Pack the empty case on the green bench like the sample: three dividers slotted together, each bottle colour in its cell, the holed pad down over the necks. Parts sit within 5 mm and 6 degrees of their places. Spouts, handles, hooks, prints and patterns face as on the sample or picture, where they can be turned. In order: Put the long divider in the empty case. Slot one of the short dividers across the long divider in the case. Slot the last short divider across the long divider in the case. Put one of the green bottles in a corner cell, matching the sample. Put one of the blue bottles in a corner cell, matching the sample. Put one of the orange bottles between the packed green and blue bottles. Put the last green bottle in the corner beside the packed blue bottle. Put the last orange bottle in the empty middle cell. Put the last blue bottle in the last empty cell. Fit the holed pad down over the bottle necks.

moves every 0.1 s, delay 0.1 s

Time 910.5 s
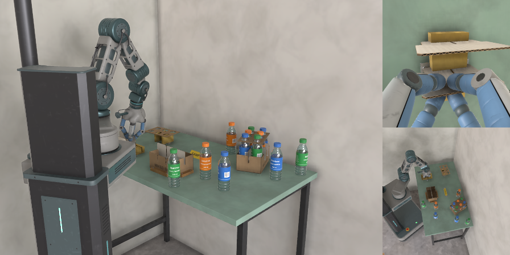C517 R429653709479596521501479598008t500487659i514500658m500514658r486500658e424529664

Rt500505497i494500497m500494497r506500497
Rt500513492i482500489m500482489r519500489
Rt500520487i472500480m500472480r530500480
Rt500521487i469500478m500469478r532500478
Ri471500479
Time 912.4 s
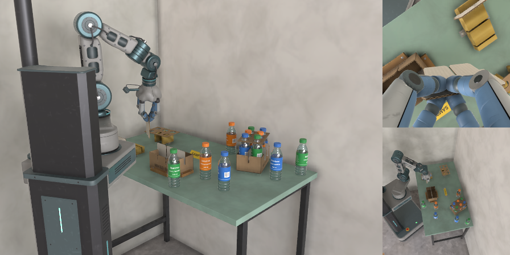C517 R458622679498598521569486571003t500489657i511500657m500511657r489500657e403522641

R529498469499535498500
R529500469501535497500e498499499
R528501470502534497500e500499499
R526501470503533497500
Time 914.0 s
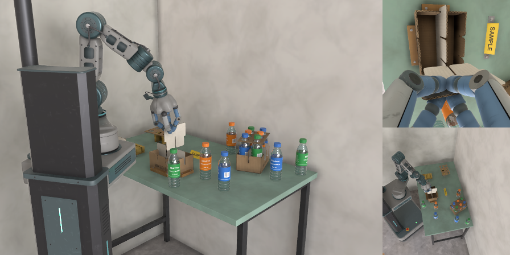C517 R477630658519596522598481499003t500489657i511500657m500511657r489500657e409522641

R501519500
R500522501e516505497
R499524500
R499524500
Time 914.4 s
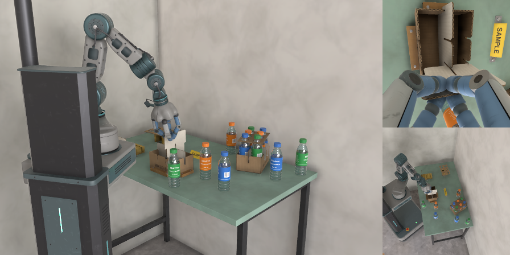C517 R477640658519596522598481499003t500489657i511500657m500511657r489500657e416524640

R501522501
R501520501
R500519500e514508498
R500519500e514509498
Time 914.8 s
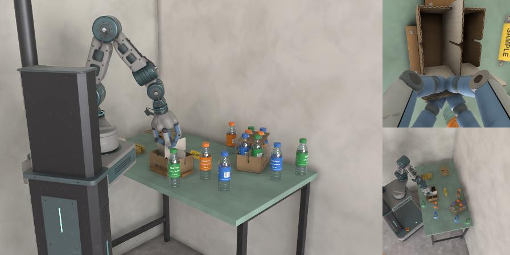C517 R477648658519596522598481499003t500489657i511500657m500511656r489500657e424527640

R500519500e515509499
R501517500
R501511500
hold
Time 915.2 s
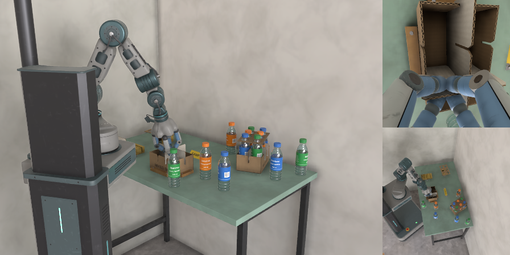C517 R477654658519596522598481499003t500489657i511500657m500511657r489500657e429530639

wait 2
Rt500510495i484500491m499484491r517500490
R500500500t500501500i499500500m500501500r501500500
R500499500t500498500i502500500m500502500r498500500
R500497500t500496500i504500500m500504500r496500500
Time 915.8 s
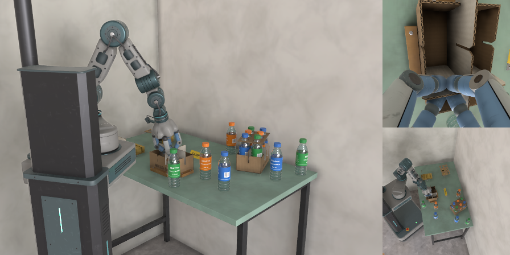C517 R477654658519596522598481499007t500487657i513500657m500513657r487500658e429530639

R500488500t500493499i506500499m500506499r494500499
R498477502500498500500t500498500i502500500m500502500r498500500
R489467508498491500500t500493500i507500500m500507500r493500500
R478464515497483500500m500505501
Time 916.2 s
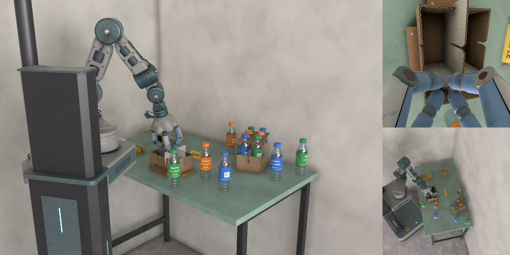C517 R475645660518596522598481504016t500483657i517500657m500518657r483500657e420526639

R469471522496476501500
R463480526496471502500
R461488528497469502500
R461493528497468501500
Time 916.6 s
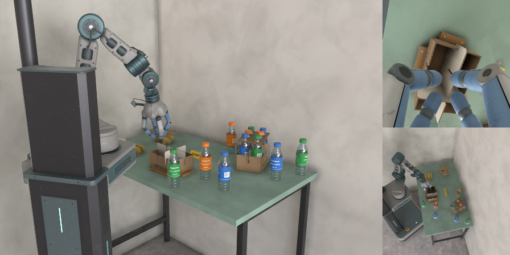C517 R458635672506597522586484548025t500478657i522500657m500522657r478500657e405523639

R461497528498468501500
R461499528500469502500
R461500528501469502500
R461500528501469502500
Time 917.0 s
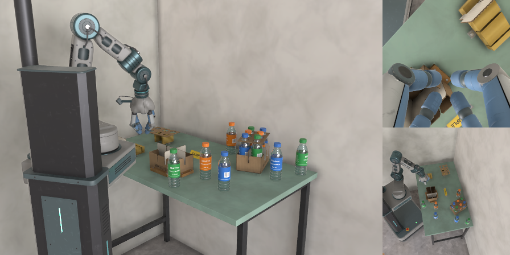C517 R443635682496598521559485579025t500478657i522500657m500522657r478500657e401523640

R461500528502469502500
R461500527503469502500
R464501525504471502500
R467503523505474502500
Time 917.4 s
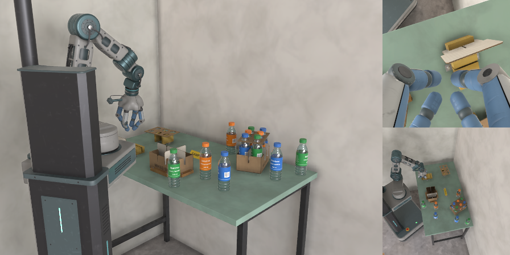C517 R426635694484597520519483597025t500478657i522500657m500522657r478500657e400524643

R477507517504481501500
R487510510503489501500
R494507504
hold
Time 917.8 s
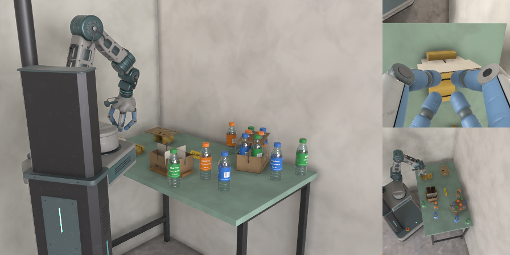C517 R419638699479596520500479598025t500478657i522500657m500522657r478500657e402525646

R500500499500500500500
hold
R501502500
R501509500
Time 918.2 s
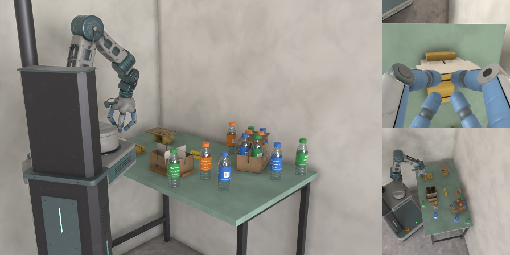C517 R419638699479596520500479598025t500478657i522500657m500522657r478500657e402525646

R500517499500501500500e506506508
R500524499e509509511
R500526499e512510513
R501523500e512508513
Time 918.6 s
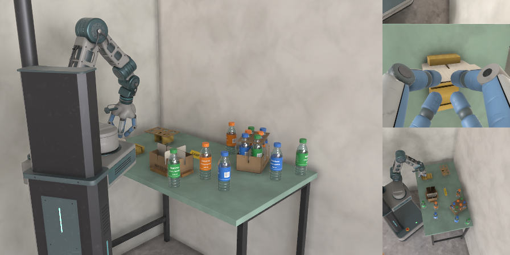C517 R419649699479596520501479598025t500478657i522500657m500522657r478500657e407529651

R501518500e509507511
R500510499e504504506
Re500501502
R500500500
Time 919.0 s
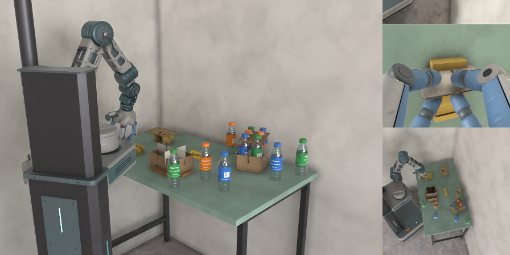C517 R419653699479596520501479598025t500478657i522500657m500522657r478500657e410531654

hold
Rt500504500i496500500m500495500r504500500
hold
Rt500504500m500495500r504500500
Rt500504500i496500500m500495500r504500500
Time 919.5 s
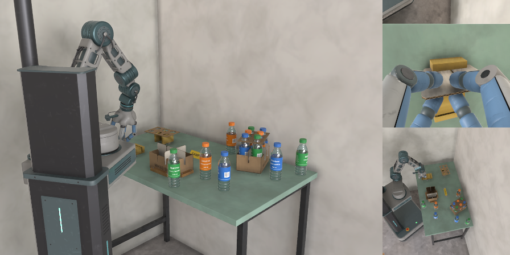C517 R419653699479596520501479598017t500482657i519500657m500517658r481500657e410531654

Rt500504500i496500500m500495500r504500500
Rt500504500i496500500m500495500r504500500
Rt500504500i496500500m500495499r504500500
Rt500504500i496500500m500499499r504500500
Rt500499500i501500500r505500500
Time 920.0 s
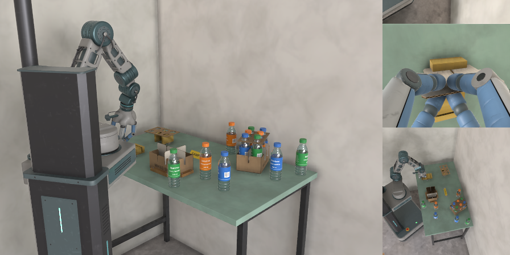C517 R419653699479596520501479598008t500486658i514500658m500513658r486500658e410531654

Rt500504498i494500497m500492496r506500497
Rt500512493i481500489m500479488r517500489
Rt500520488i471500480m500470480r527500480
Rt500520487i470500479m500469478r529500479
Rt500519488m500470479
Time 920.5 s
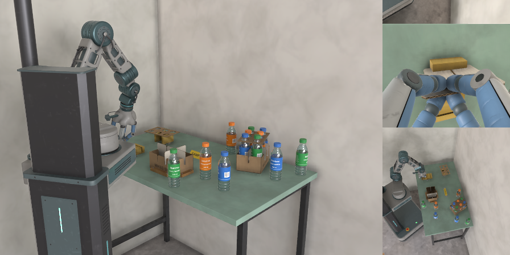C517 R419653699479596520501479598003t500489656i512500656m500510656r489500656e410531654

hold
hold
R500487500
R502473499500501500500
R513463491499506500500
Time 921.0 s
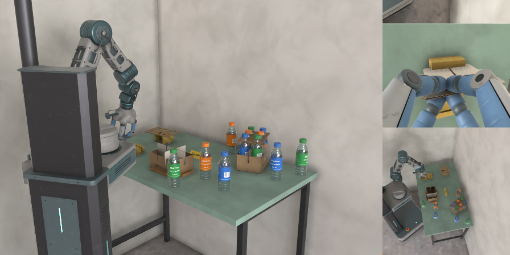C517 R420647699479596521501479598003t500489656i512500656m500510656r489500656e407528650

R527460483497513500500
R539461476496518501500
R544465472496522501500
R545471471496527500500
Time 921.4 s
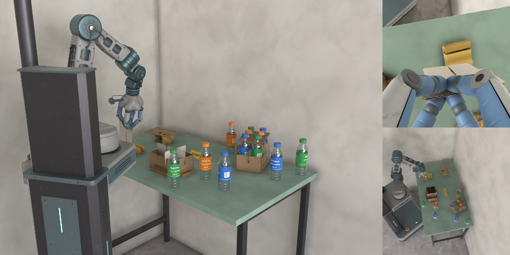C517 R434631689484596521525483595003t500489656i512500656m500510656r489500656e401524641

R543476472495531499500
R538483476496533499500
R533489479497533498500
R528494482498533497500
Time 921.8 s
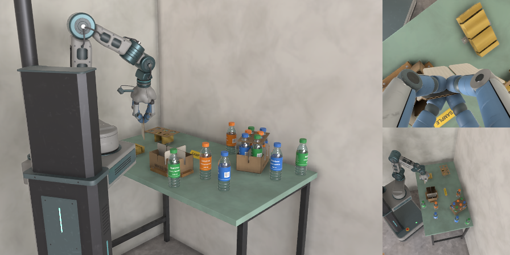C517 R451623679496598521566487574003t500489656i512500656m500510656r489500656e398523638

R525497484500534497500
R523499485502534497500
R522500486502533497500e497498496
R520501487503531497500
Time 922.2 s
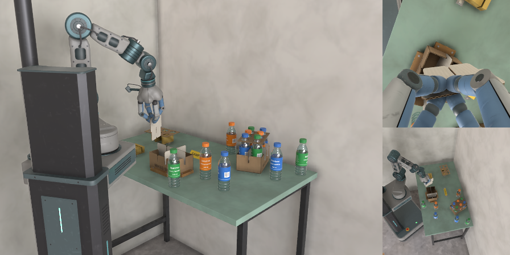C517 R461622672510597521593483533003t500489656i512500656m500510656r489500656e396522637

R518503487504529497500
R514508491503521498500
R508510495502512499500
R503507498501506499500
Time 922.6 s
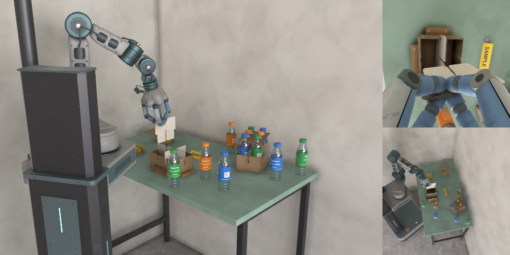C517 R467625668520596521598480501003t500489656i512500656m500510656r489500656e397522638

hold
R500500500500500500500
hold
R500501500
